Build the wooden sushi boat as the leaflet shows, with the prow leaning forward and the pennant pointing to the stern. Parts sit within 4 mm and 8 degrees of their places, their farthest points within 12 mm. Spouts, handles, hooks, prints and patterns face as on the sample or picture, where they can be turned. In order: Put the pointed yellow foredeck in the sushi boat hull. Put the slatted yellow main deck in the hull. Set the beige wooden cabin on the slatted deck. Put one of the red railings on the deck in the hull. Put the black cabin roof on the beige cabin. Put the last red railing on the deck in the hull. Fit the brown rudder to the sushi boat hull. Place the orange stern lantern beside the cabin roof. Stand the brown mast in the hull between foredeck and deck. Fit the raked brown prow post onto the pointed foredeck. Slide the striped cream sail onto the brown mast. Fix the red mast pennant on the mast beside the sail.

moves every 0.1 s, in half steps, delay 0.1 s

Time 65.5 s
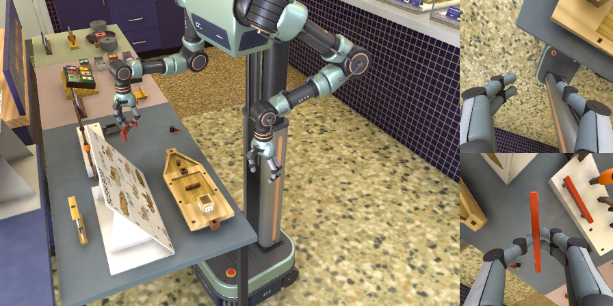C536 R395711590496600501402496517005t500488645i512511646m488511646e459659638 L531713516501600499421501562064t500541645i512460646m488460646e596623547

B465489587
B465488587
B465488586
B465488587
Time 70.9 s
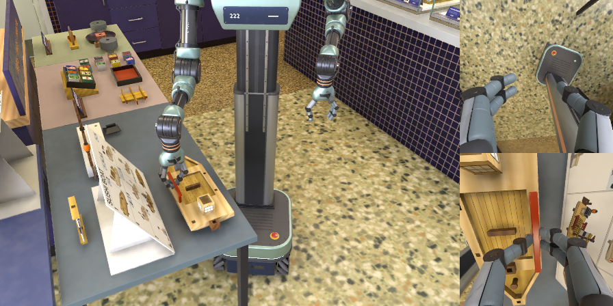C536 R446728520496600497410495457005t500488645i512510646m488511646e457656599 L590713603502600500402502482064t500541645i512460646m488460646e611623673

hold
R500504502
R498508502
R498510502
R498510502
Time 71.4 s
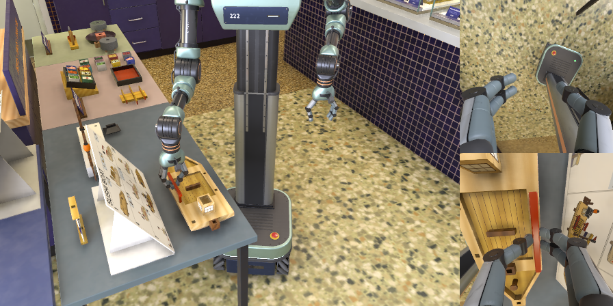C536 R446729520496600497410495457005t500488645i512510646m488511646e457656599 L591713603502600500402502482064t500541645i512460646m488460646e611623673

R500512502
R501514504
R499514504
R499514504
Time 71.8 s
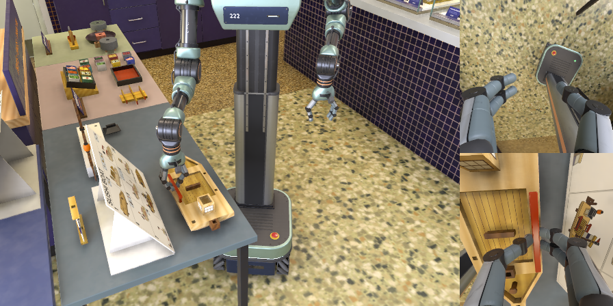C536 R446731520496600497410495457005t500488645i512510646m488511646e457656599 L591713603502600500402502482064t500541645i512460646m488460646e611623673

R499514504
R499518506
R499520506
hold
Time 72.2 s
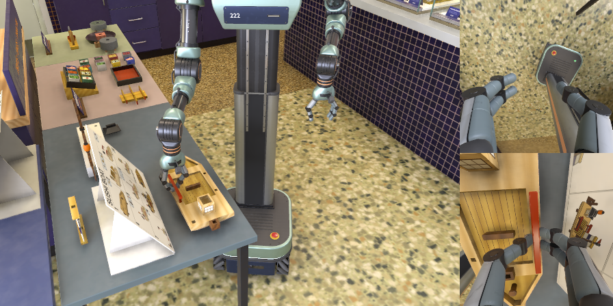C536 R446732520496600496410494458005t500488645i512510646m488511646e457656599 L591713603502600500402501482064t500541645i512460646m488460646e611623673

hold
hold
R500506502
R500500500t500517492i500486494m500487495
R500500500t500506497i500495498m500495498
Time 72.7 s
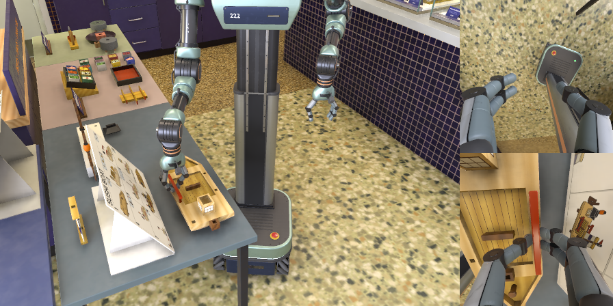C536 R446732520496600496410495457005t500488645i512510646m488511646e457656598 L591713603502600500402502482064t500541645i512460646m488460646e611623673

R500500500500500500500t500499500i500501500m500501500
Rt500498500i500502500m500502500
Rt500497500i500503500m500503500
Rt500496500i500504500m500504500
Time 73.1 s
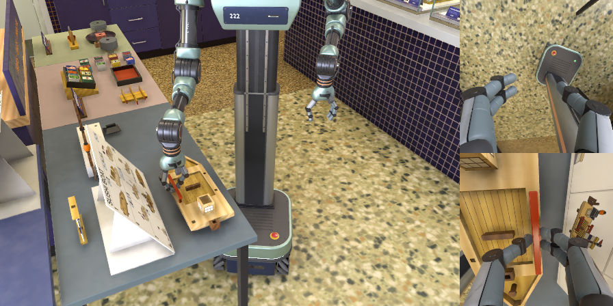C536 R446733520496600497410495457010t500486645i512513647m488513647e457656598 L590713603502600500402502482064t500541645i512460646m488460646e611623673

Rt500494500i500507500m500506500
hold
Ri500504500
Rm500502500
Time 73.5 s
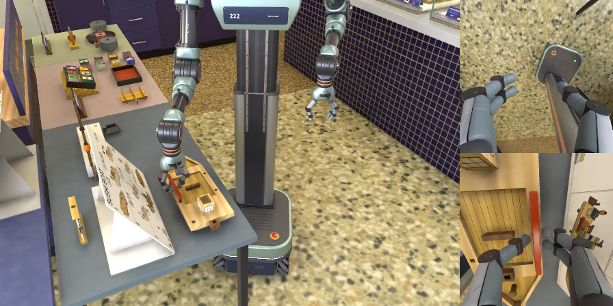C536 R446733520496600497410495457021t500480645i512519646m488518646e457656598 L590713603502600500402502482064t500541645i512460646m488460646e611623673

hold
hold
R498488500
R498478502
R498466502500502500500
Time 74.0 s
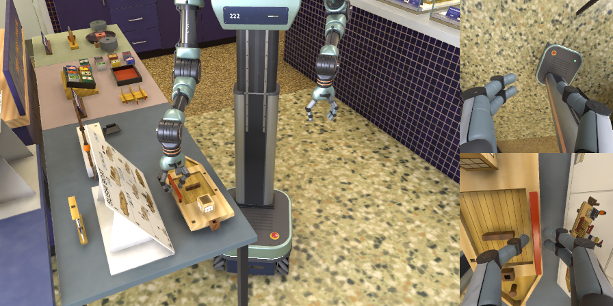C536 R445731519496600497410495458022t500480645i512519647m488519647e457656599 L590713603502600500402502482064t500541645i512460646m488460646e611623673

R499458504500504500500
R492458514500514500500
R482464526500522500500t500495500i500505500m500505500
R468472545500526502500t500494500i500506500m500506500
